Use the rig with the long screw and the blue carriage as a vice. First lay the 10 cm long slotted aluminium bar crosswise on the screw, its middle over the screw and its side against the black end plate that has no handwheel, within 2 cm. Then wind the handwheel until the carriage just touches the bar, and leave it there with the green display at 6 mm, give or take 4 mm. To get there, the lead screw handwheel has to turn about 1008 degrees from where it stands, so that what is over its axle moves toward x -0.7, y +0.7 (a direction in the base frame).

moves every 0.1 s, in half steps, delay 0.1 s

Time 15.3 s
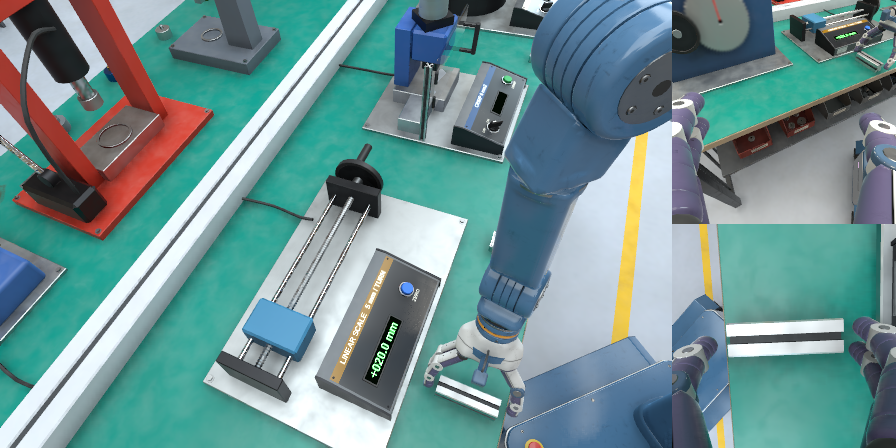C553 R536688298484593466410500543114t500434646i512565647m488565647e553552326 L540637164442540571580508560126t500575645i512426647m488426647e627564165

R507510502t500510502i500492501m500492501
Rt500496498i500502499m500502499
Rt500502500i500499500m500499500
Rt500494498i500505499m500505499
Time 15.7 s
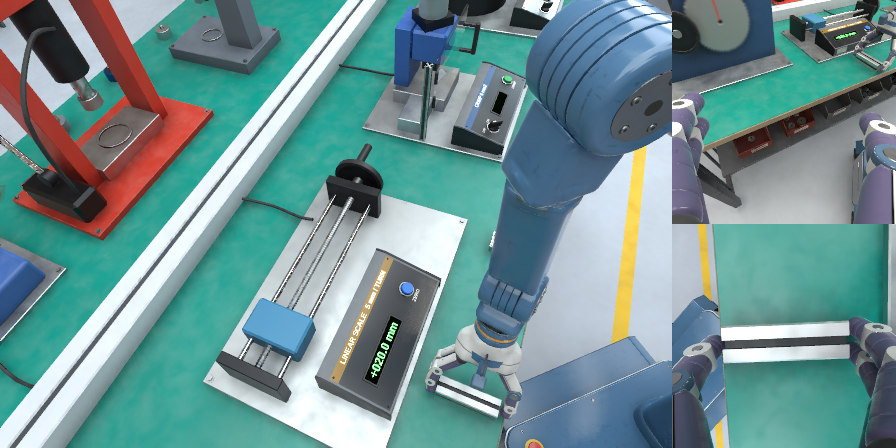C553 R536689298484593466410500543108t500437647i512562648m488562648e553553325 L540637164442540571580508560126t500575645i512426647m488426647e627564165

Rt500503499i500497499m500497499
Rt500509499i500492499m500491499
Rt500505499i500491499
Rt500502499i500497499m500497499
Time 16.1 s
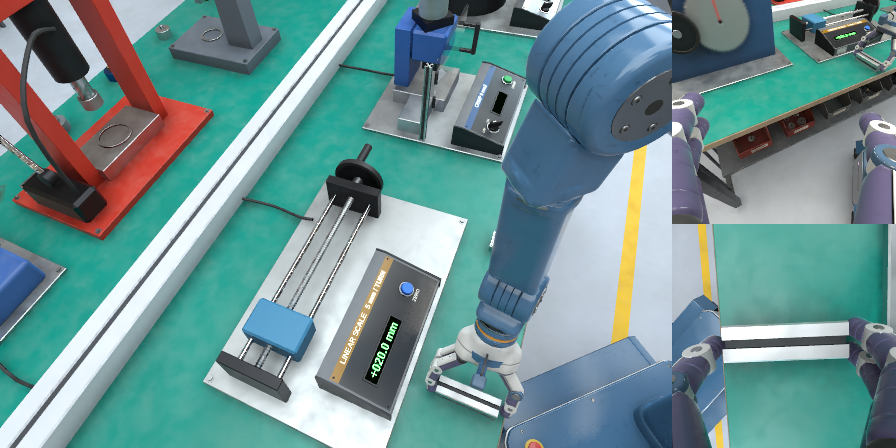C553 R536689298483593466410499543098t500442646i512557647m488557647e553553325 L540637164442540571580508560126t500575645i512426647m488426647e627564165

Rt500501500i500499500m500498500
Rt500515502i500492501m500491501
Rt500525501i500482501m500482501
Rt500528500i500480501m500480501
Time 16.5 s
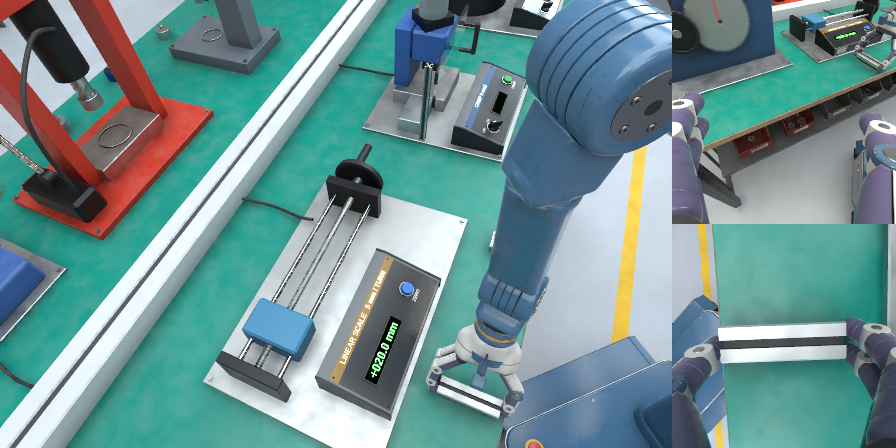C553 R536689298484593466410500543095t500443646i512555647m488555647e553553325 L540637164442540571580508560126t500575645i512426647m488426647e627564165

Rt500528499i500478500m500478500
Rt500526499i500479500m500479500
R506496504t500524499i500481500m500480500
R502482506t500522499i500482500m500482500
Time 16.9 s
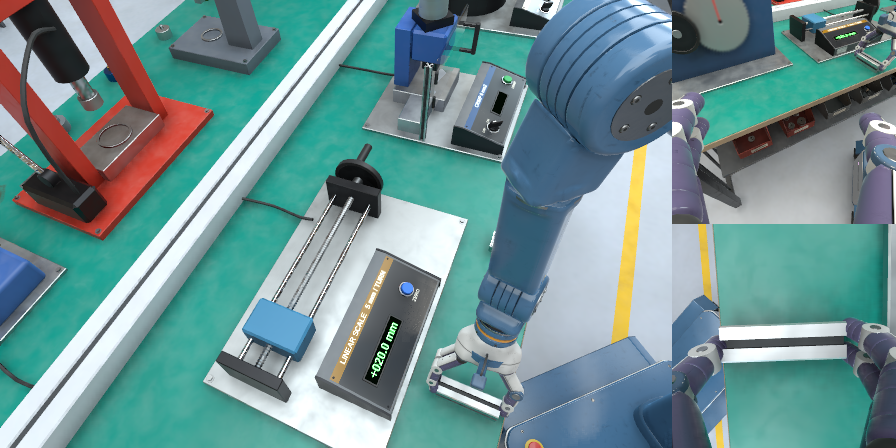C553 R535689298484593466410500543094t500444646i512555647m488555647e553553325 L540637164442540571580508560126t500575645i512426647m488426647e627564165

R500464504t500520500i500483500m500483500
R506440498494498496500t500519500i500485500m500485500
R509422490490494491500t500517500i500487500m500486500
R490412491492496495500t500516500m500487500
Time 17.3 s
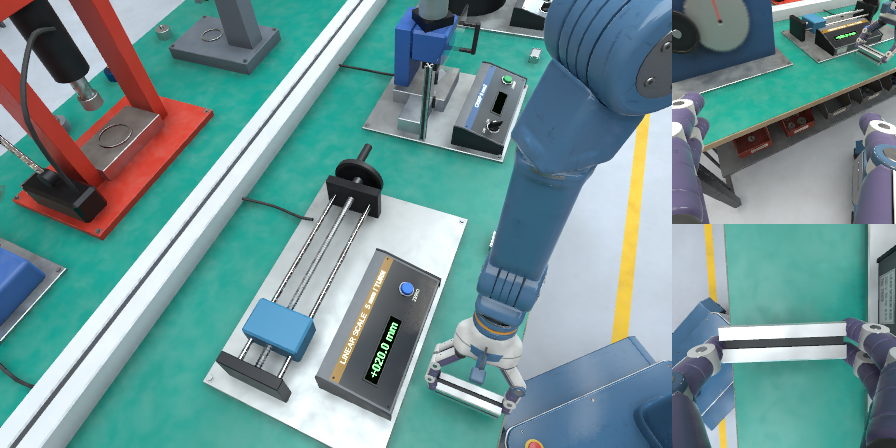C553 R534677296487592462409504541095t500443646i512555647m488554647e558543331 L540637164442540571580508560126t500575645i512426647m488426647e627564165

R466414496494498500500t500515501i500488501m500488501
R442426501494500507500t500514501i500489501m500489501
R426442507497502510500t500513501i500490501m500490501
R411458515502502512500
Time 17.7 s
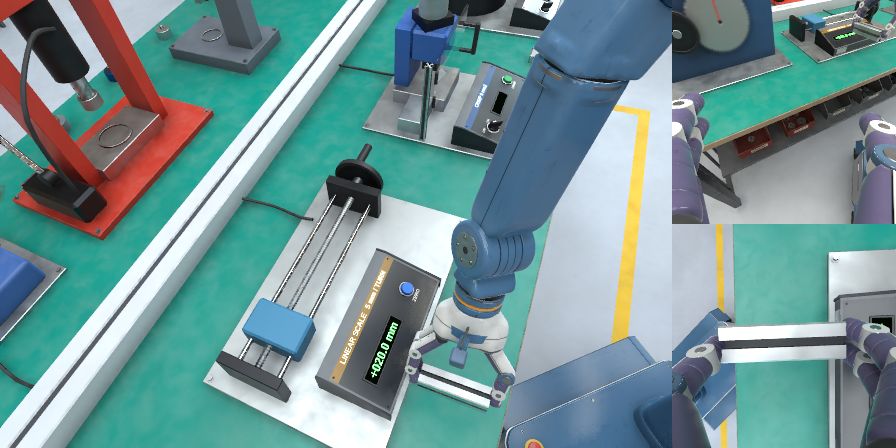C553 R521660296485590459408503540095t500443646i512555647m488555647e564534342 L540637164442540571580508560126t500575645i512426647m488426647e627564165

R403468520506502515500
R399476526508502516500t500514501
R400480530510504515500
R399482532512504515500
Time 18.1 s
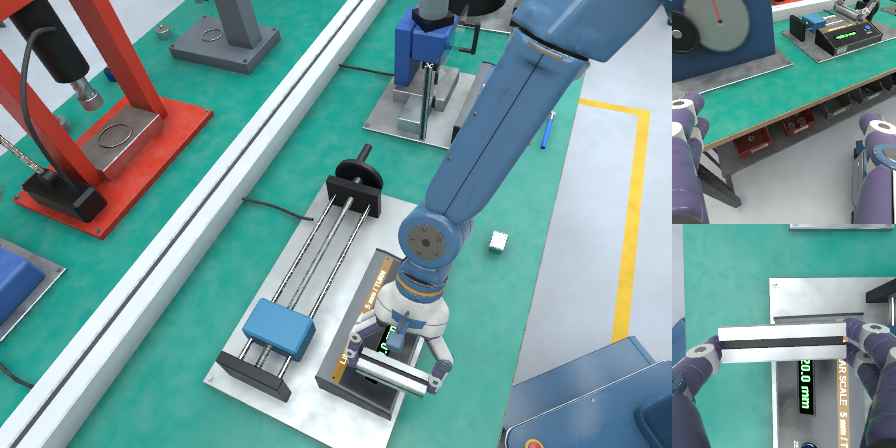C553 R498654301474590464409491541095t500443646i512555647m488555647e563536345 L540637164442540571580508560126t500575645i512426647m488426647e627564165

R403486531512504515500
R404492530511502513500t500515501i500488501m500488501
R406496529511502511500
R404500528509502512500
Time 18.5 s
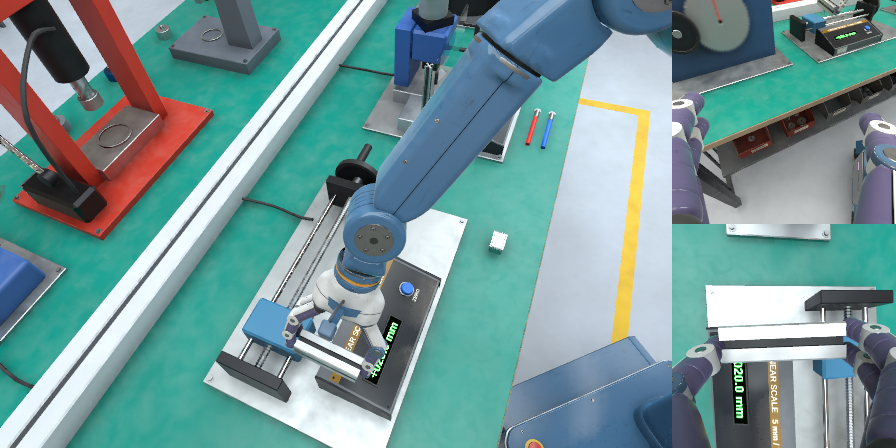C553 R476653307466590471411480542095t500443646i512555647m488554647e557543343 L540637164442540571580508560126t500575645i512426647m488426647e627564165

R406504527509502514500
R416514526509502512500t500516500m500488500
R426524524508502510500
R451532517
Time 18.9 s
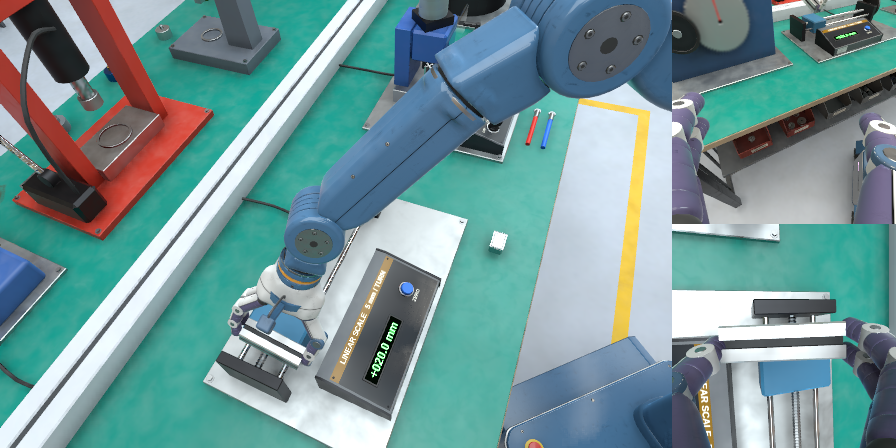C553 R458655312460589476413472541095t500443646i512555647m488554647e552552341 L540637164442540571580508560126t500575645i512426647m488426647e627564165

R479534508t500515501
R500522504501500504500
R506506504
Rt500514501i500489500m500489500
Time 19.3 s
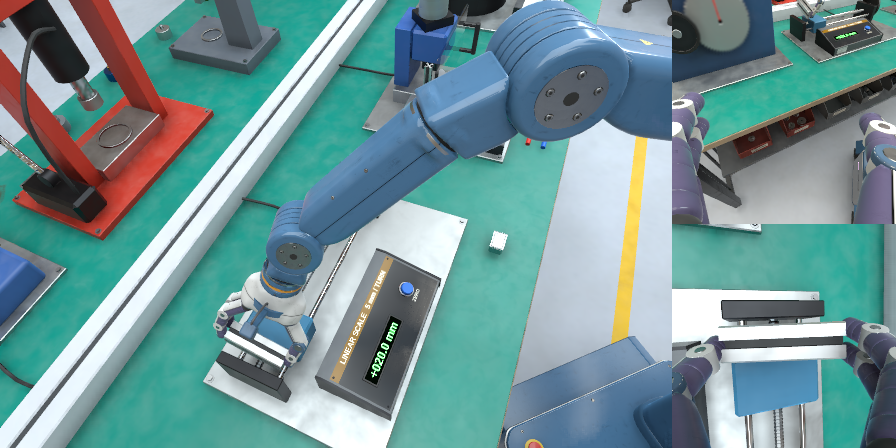C553 R452661313458588478414470541095t500442645i512555647m488554647e548562338 L540637164442540571580508560126t500575645i512426647m488426647e627564165

hold
hold
Rt500514501i500491501m500491501
R505496502t500513501
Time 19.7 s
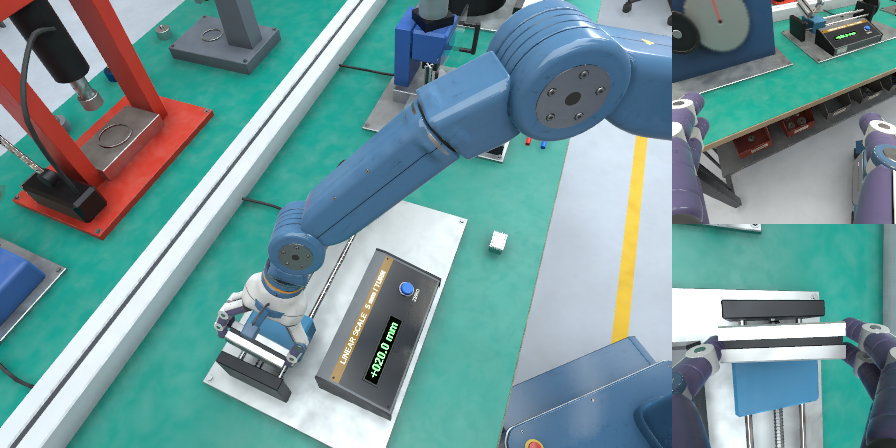C553 R453661313458588478414469541095t500442645i512554647m488554646e548562338 L540637164442540571580508560126t500575645i512426647m488426647e627564165

Rt500512501i500492501m500492501
Rt500513501i500491501m500490501
Rt500514501i500490501
Rt500515501i500489501m500489501
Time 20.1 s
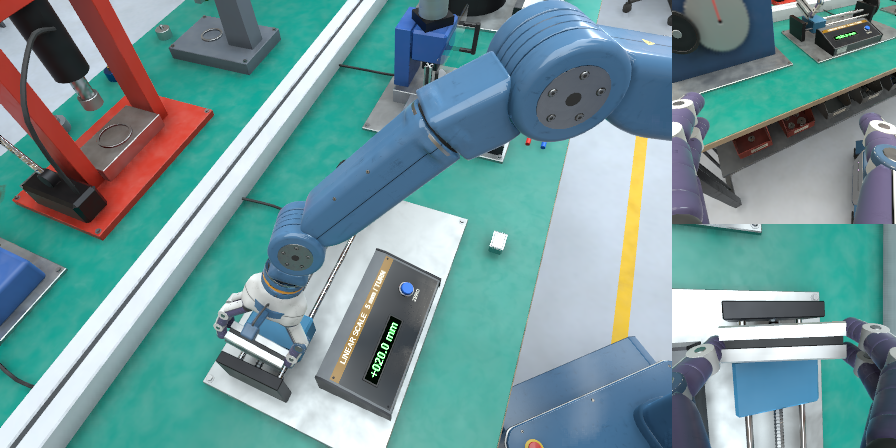C553 R453661313458588478414469541095t500443646i512555647m488555647e548562338 L540637164442540571580508560126t500575645i512426647m488426647e627564165

hold
R505502502t500516501i500488501m500488501
R504514500i500488500
R504526500499500498500
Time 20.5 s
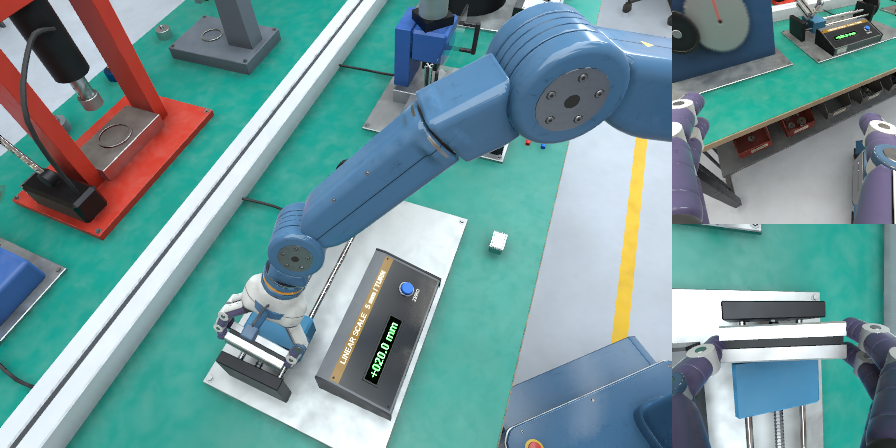C553 R452662313458588478414469541095t500443646i512555647m488555647e548562338 L540637164442540571580508560126t500575645i512426647m488426647e627564165

R504530500m500487500
R504530500
R504528500
R506522500t500515501i500489501m500489501
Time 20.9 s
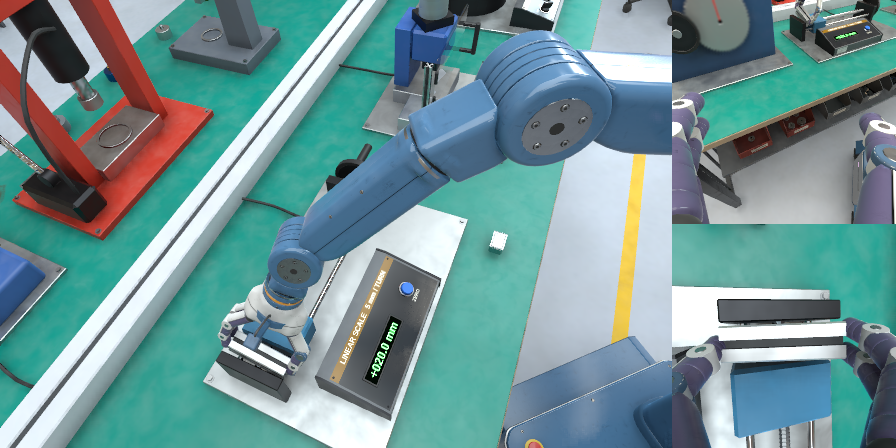C553 R452670312459589478414470541095t500443646i512555647m488554647e546569336 L540637164442540571580508560126t500575645i512426647m488426647e627564165

R507516497
R506508498t500514501i500490501m500490501
R506506500
R508508499
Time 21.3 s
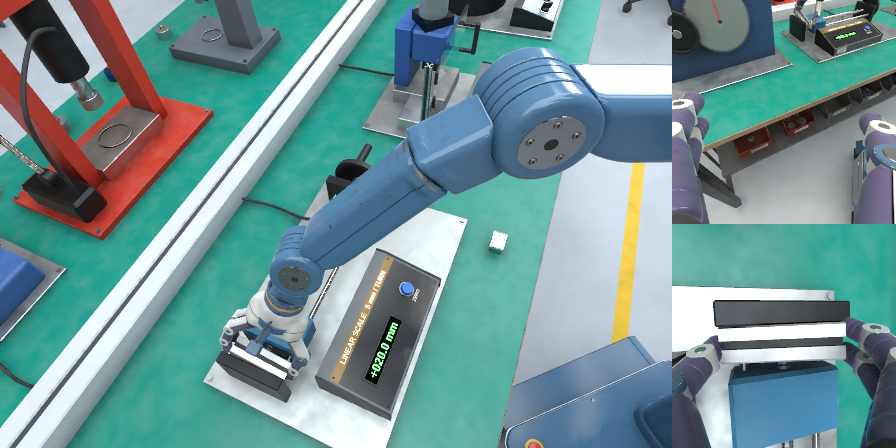C553 R451672311458588478414470541095t500442646i512555647m488554647e545572335 L541637164442540571580508560126t500575645i512426647m488426647e627564165

R510508498
hold
hold
L506498498
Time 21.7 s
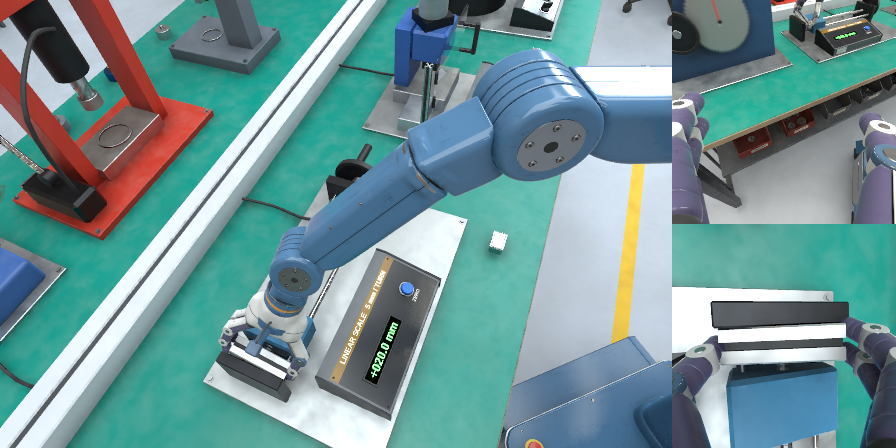C553 R451672311458588478414469541095t500442646i512555647m488554647e545572335 L541637164442540571580508560126t500575645i512426647m488426647e627564165

hold
hold
R513510499
hold
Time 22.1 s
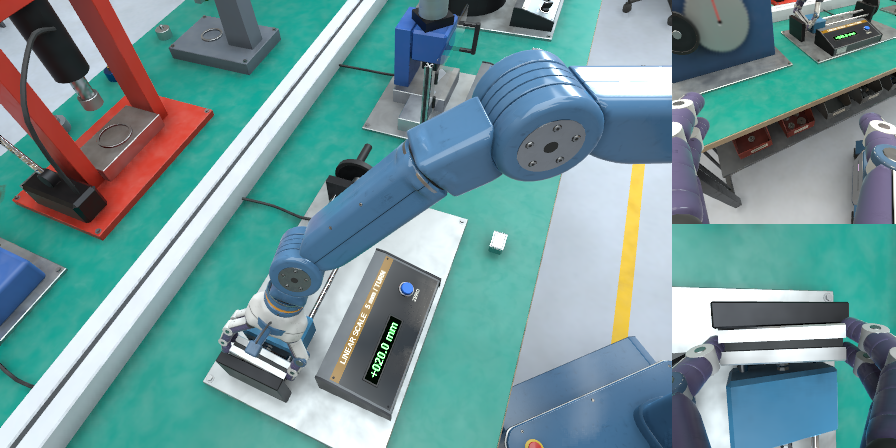C553 R451673311458588478414469541095t500442646i512555647m488554647e545572335 L541637164442540571580508560126t500575645i512426647m488426647e627564165

R513510499
hold
hold
R513512499
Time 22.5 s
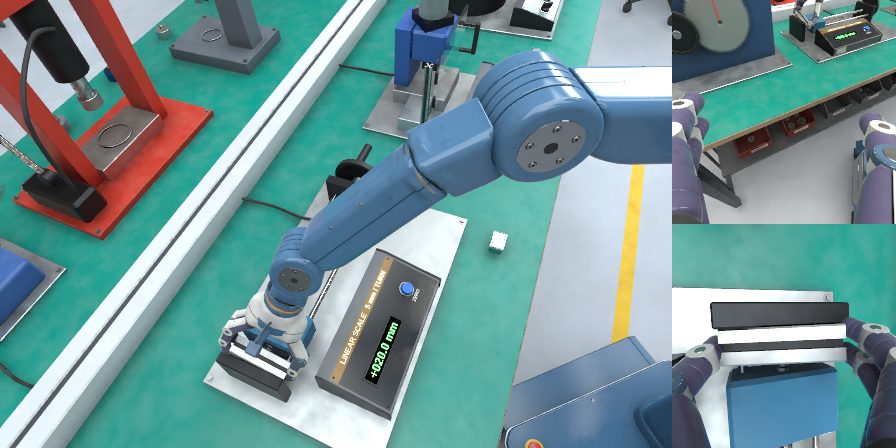C553 R451673311458588477414469541095t500442646i512555647m488554647e545573335 L541637164442540571580508560126t500575645i512426647m488426647e627564165

R511514500
hold
R513514501
hold
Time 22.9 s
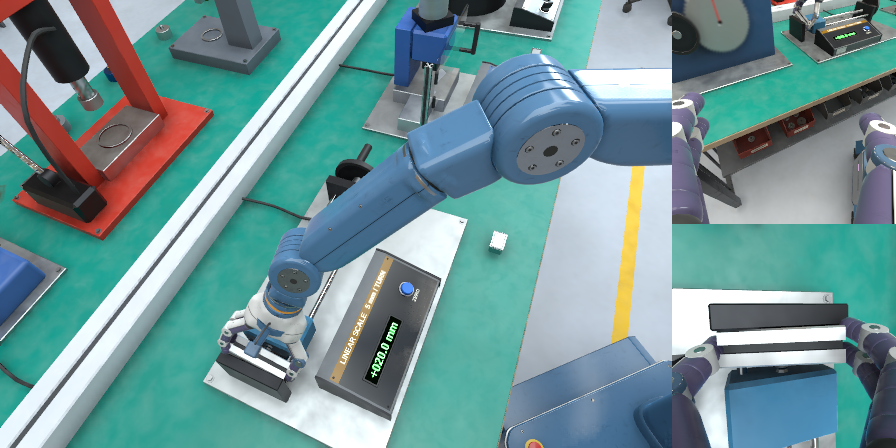C553 R451673311458588477414469541095t500442645i512554647m488554647e545573335 L541637164442540571580508560126t500575645i512426647m488426647e627564165

hold
R510502503500500500500
hold
hold
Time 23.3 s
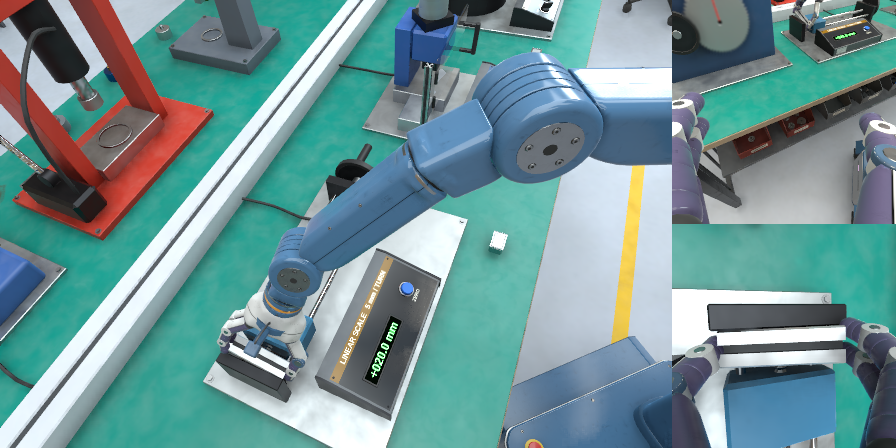C553 R450673311457588477414469541095t500442646i512554647m488554647e545573335 L540637164442540571580508560126t500575645i512426647m488426647e627564165

hold
hold
hold
R510500503500500500500
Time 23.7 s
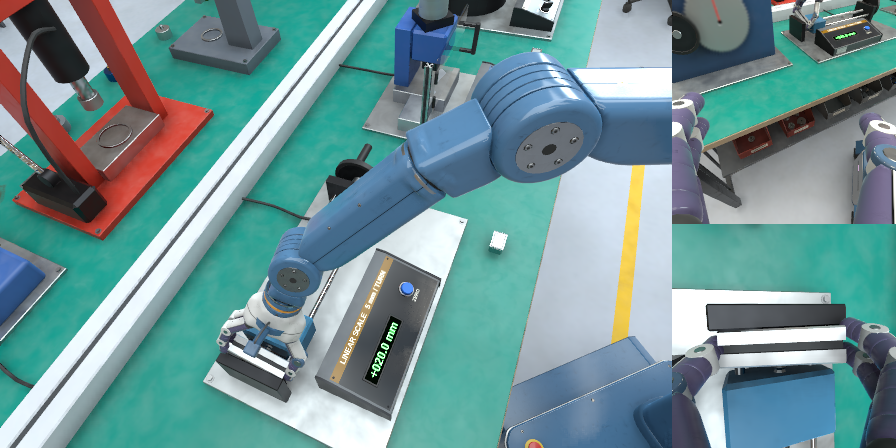C553 R450673311457588477414469541095t500442646i512554647m488554647e545573335 L540637164442540571580508560126t500575645i512426647m488426647e627564165

hold
hold
hold
R513502501t500513501i500492500m500492500
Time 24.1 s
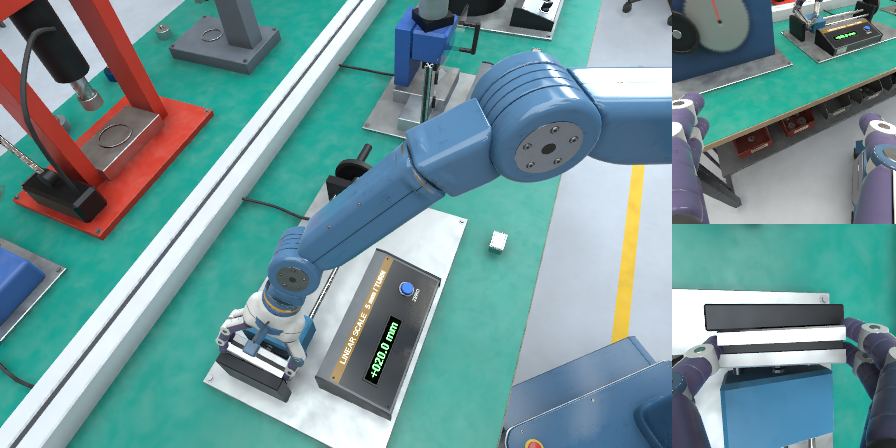C553 R450672311457587477414468541095t500442646i512554647m488554647e545573335 L540637164442540571580508560126t500575645i512426647m488426647e627564165

R513504501t500506500i500496500m500496500
Rt500499500i500501500m500501500
Rt500497500i500502500m500502500
Rt500495500i500504500m500504500
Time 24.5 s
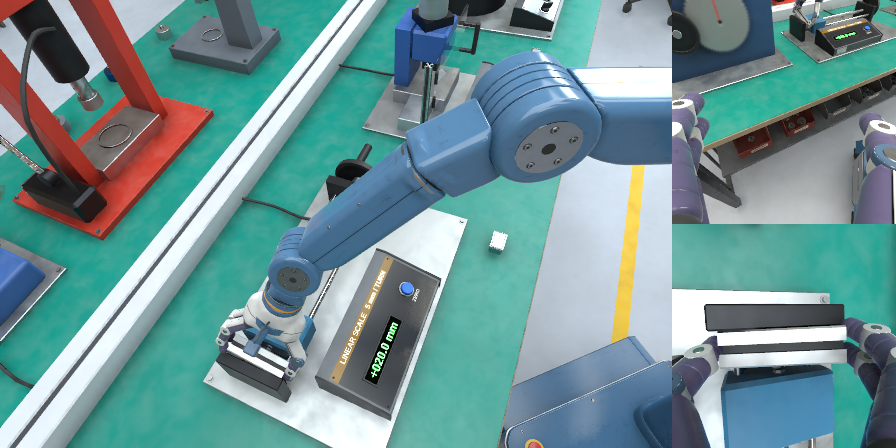C553 R450673311457587477414468541099t500440645i512556647m488556647e545573335 L540637164442540571580508560126t500575645i512426647m488426647e627564165

R514502503t500491500i500511500m500512500
Rt500492500m500510500
Rt500495500m500507500
Rt500499500
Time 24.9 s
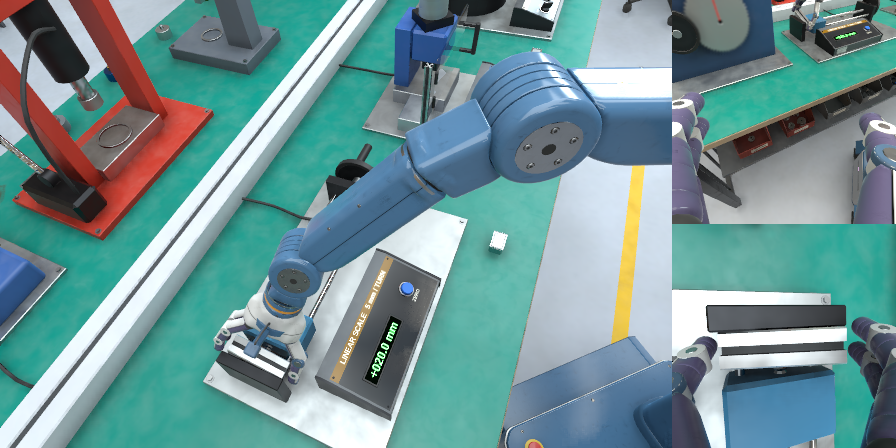C553 R450673311457587477414468541118t500431645i512566647m488566647e545572335 L540637164442540571580508560126t500575645i512426647m488426647e627564165

hold
hold
hold
hold
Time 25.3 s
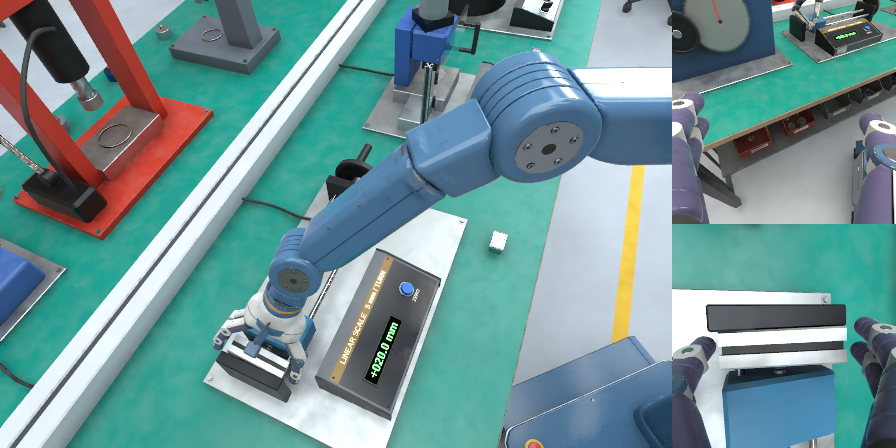C553 R450673311457587477414468541118t500431645i512567647m488567647e545572335 L540637164442540571580508560126t500575645i512426647m488426647e627564165

R518494502500500496500
R522480500
R523462500
R524446502
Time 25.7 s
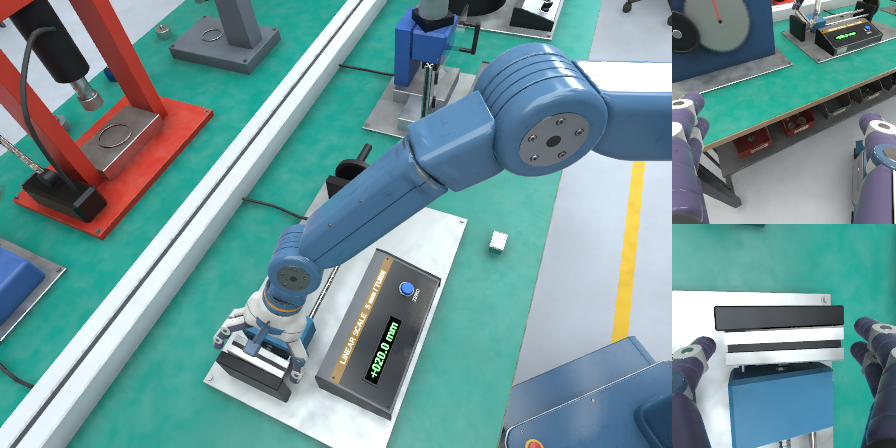C553 R451670311458588478414469540118t500431645i512567647m488567647e545570335 L540637164442540571580508560126t500575645i512426647m488426647e627564165

R523444504
R519452504
R512468504
hold
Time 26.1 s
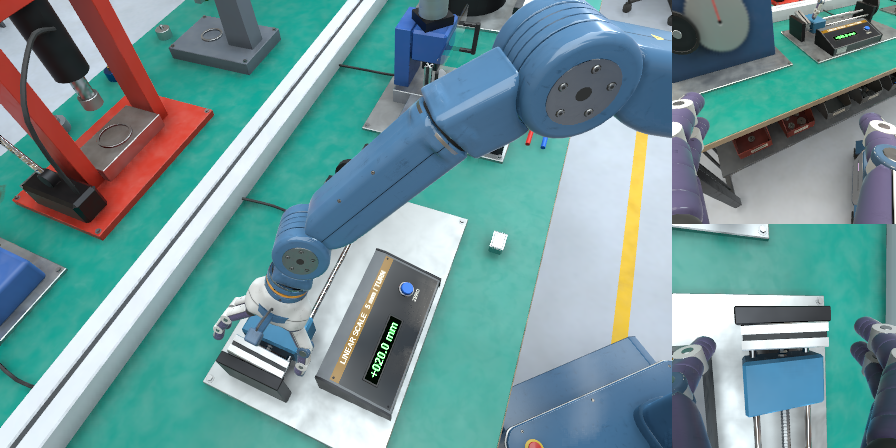C553 R455658311459588477414470540118t500431645i512567647m488567647e549559337 L540637164442540571580508560126t500575645i512426647m488426647e627564165

hold
R510496520499502498500t500503500i500498500m500498500
R520490542t500514500i500488500m500488500
R531486570498500494500
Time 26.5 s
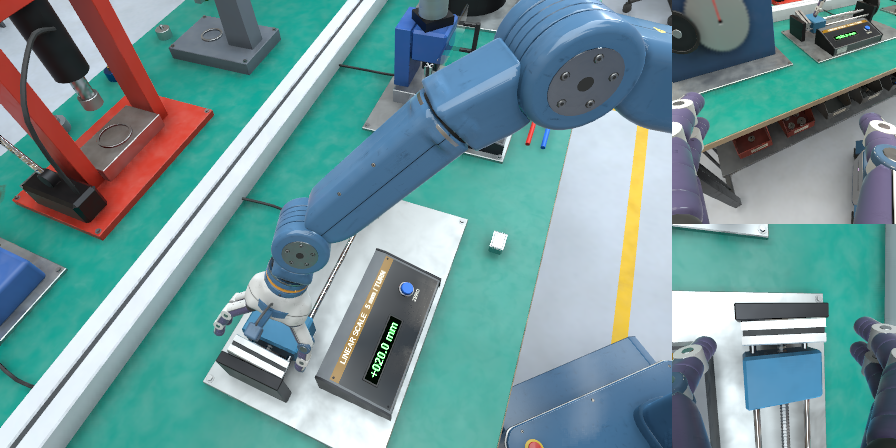C553 R456658314459589477414471541110t500436645i512563647m488563647e549557341 L540638163442540571580508560126t500575645i512426647m488426647e627564165

R539484590497500493500i500489500m500489500
R544484603496502491500t500505500i500489500m500489500
R546482611498502490500t500504500i500488500m500489500
R547482613498502490500t500505500i500489500m500489500
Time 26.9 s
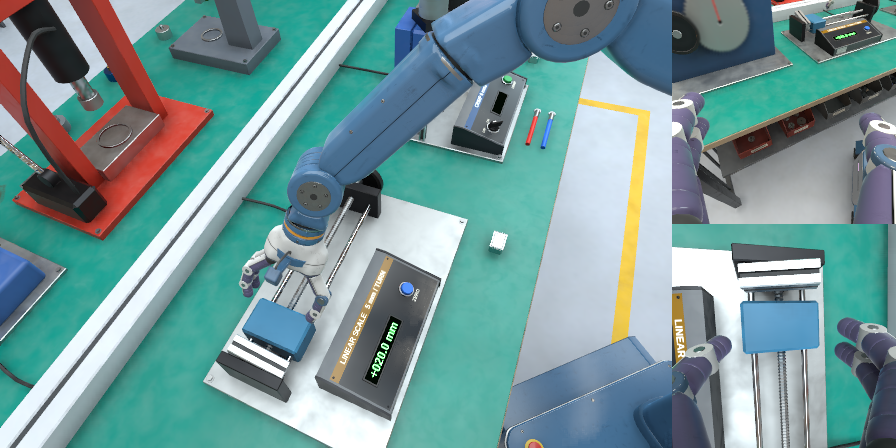C553 R464655334465590474412477542085t500447645i512548647m488549647e554552360 L540637164442540571580508560126t500575645i512426647m488426647e627564165

R549482612498502490500t500506500i500488500m500489500
R551482616500502489500t500508500i500488500m500488500
R551482617499502487500t500509500i500488500m500488500
R554484614499502487500t500509500i500495500m500490500
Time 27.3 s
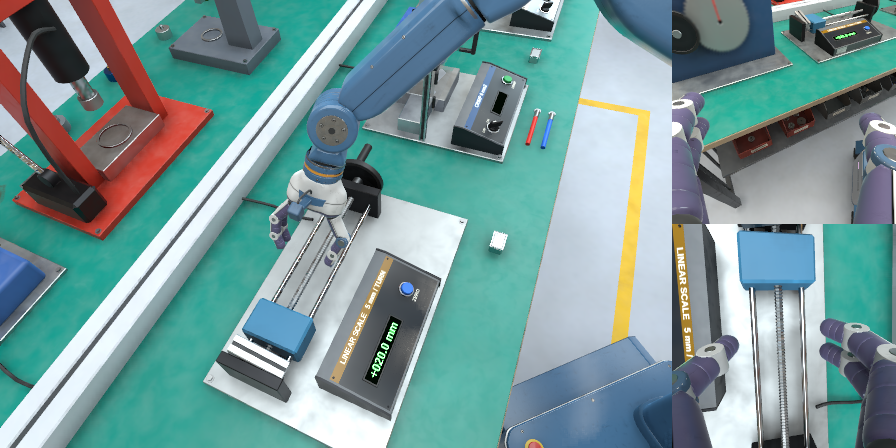C553 R473652356471591471411485542063t500455645i512535647m488535647e563554381 L540637164442540572580508560126t500575645i512426647m488426647e627564165

R554484614499502487500t500509500i500495500m500495500
R557484615499502487500t500512500i500496500m500497500
R559484615498500488500t500503499i500496499m500497499
R559486615498500488500t500510498i500489498m500490498
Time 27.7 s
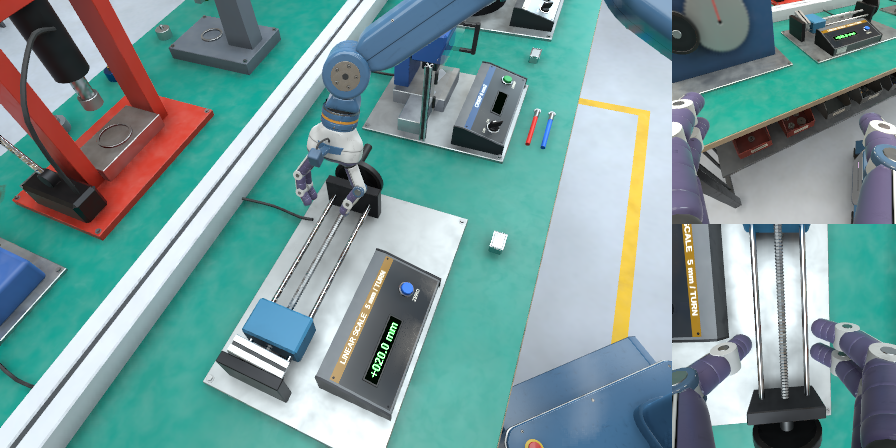C553 R483650379478592469410492542047t500466645i512530647m488530647e574562398 L540637164443540572580508560126t500575645i512426647m488426647e627564165

R559486616498502488500t500503500i500498500m500498500
R560486612500502489500t500511499i500493499m500493499
R560488608500500489500t500500501i500505501m500504501
R561502603498500490500
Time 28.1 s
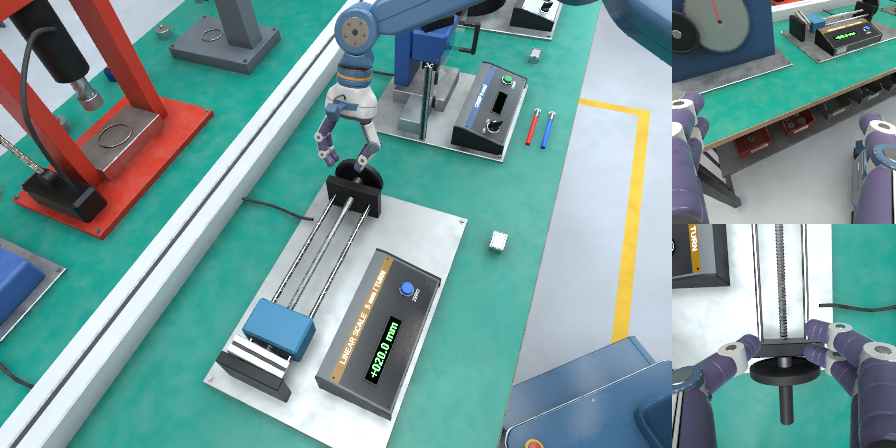C553 R491649399483593467409499542034t500473645i512524646m488524646e580569406 L540637164442540571580508560126t500575645i512426647m488426647e627564165

R556522592498502490500i500505501
R546550564
R532570533
R523564515
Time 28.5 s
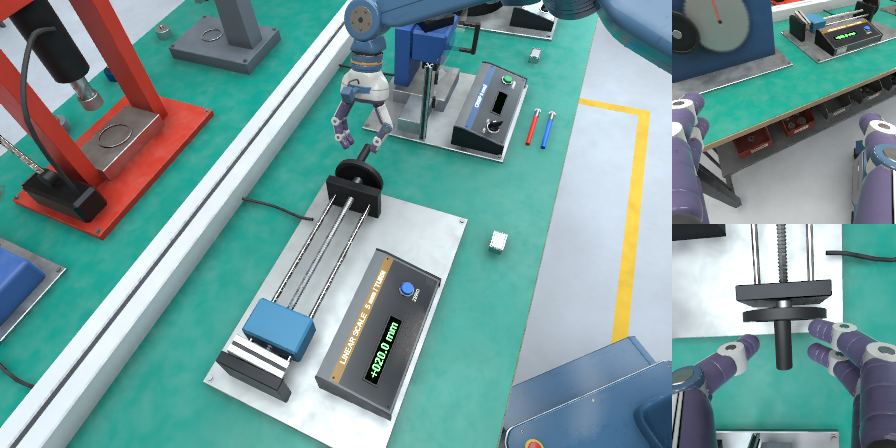C553 R498659415488593465410505543041t500470645i512529647m488528647e579575406 L540637164442540571580508560126t500575645i512426647m488426647e627564165

R519542506
R516518502
hold
hold
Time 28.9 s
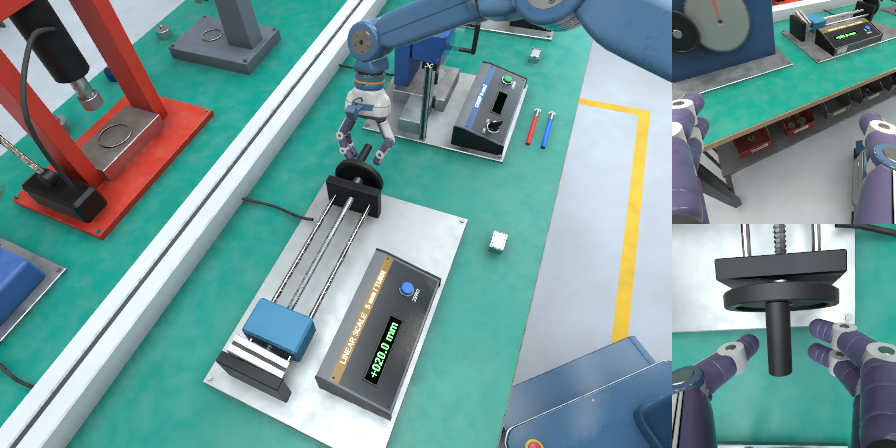C553 R499668417488593466410504543042t500470645i512529647m488528647e574579403 L540637164442540571580508560126t500575645i512426647m488426647e627564165

hold
hold
hold
R516490496
hold
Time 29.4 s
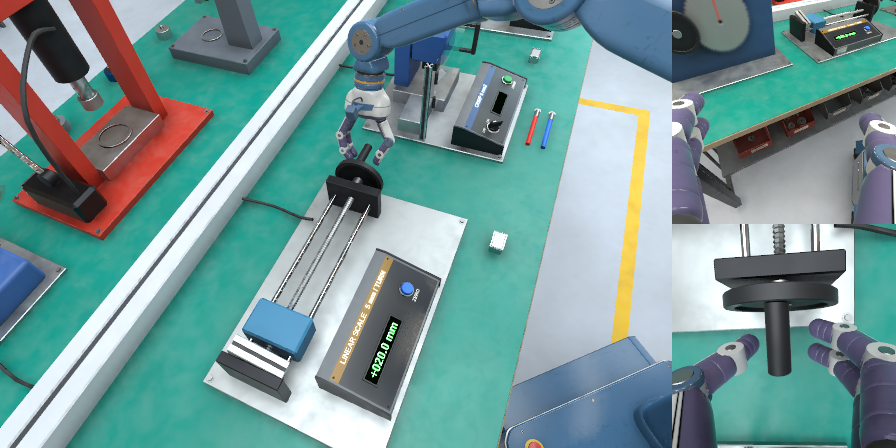C553 R499668417488593466410504543042t500470645i512529647m488528647e574579403 L540637164442540571580508560126t500575645i512426647m488426647e627564165

hold
R516490498
hold
hold
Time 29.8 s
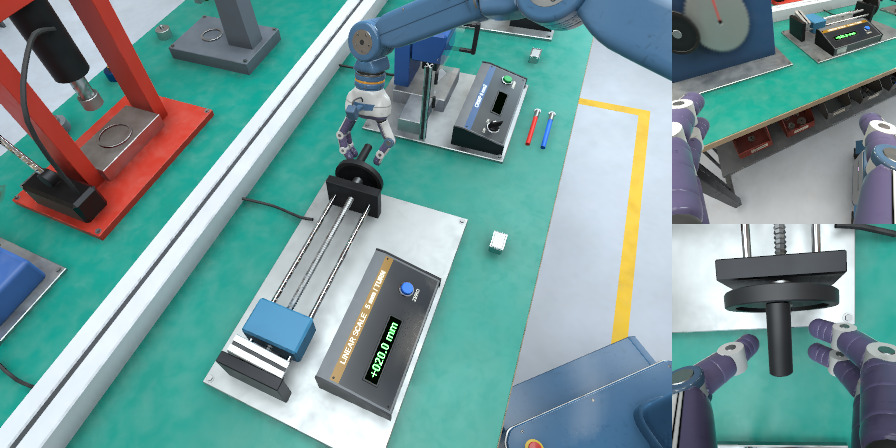C553 R499668417488593466410504543042t500470645i512529647m488528647e574579403 L540637164442540571580508560126t500575645i512426647m488426647e627564165

R518500497t500511500i500488500m500488500
R522508496t500512500
Rt500512500i500487500m500487500
R516494498501502502500t500503499i500497499m500497499
